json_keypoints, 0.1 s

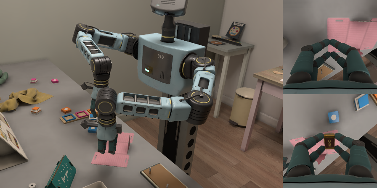R 426 -2 109, -1 -2 -100, -86 -51 2, 23, tips 19 -21 131, 19 18 131, -19 19 131, -19 -20 131. L 526 190 77, -12 -12 -99, -72 -67 17, 0, tips 19 6 130, 19 -7 131, -19 -4 131, -19 9 131. Base. Camera 1001 858 685, -62 -66 -42, -75 66 5
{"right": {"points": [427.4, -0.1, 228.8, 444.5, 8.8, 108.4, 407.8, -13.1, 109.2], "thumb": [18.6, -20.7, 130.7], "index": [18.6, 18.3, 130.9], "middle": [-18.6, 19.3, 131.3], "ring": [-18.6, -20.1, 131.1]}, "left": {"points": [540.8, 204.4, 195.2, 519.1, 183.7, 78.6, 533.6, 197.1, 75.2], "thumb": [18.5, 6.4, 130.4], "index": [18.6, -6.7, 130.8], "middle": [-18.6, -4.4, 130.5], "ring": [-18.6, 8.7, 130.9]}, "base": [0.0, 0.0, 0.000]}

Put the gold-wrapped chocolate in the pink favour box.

{"right": {"points": [433.8, 69.1, 212.8, 444.3, 77.6, 92.7, 422.3, 60.3, 92.9], "thumb": [18.6, -18.5, 130.1], "index": [18.6, 14.7, 129.6], "middle": [-18.6, 16.6, 131.2], "ring": [-18.6, -16.4, 130.2]}, "left": {"points": [540.8, 204.4, 195.1, 519.0, 183.6, 78.5, 533.7, 197.2, 75.1], "thumb": [18.5, 5.3, 130.0], "index": [18.6, -3.6, 129.2], "middle": [-18.6, -1.2, 128.8], "ring": [-18.6, 5.6, 129.2]}, "base": [-0.1, -0.1, 0.000]}
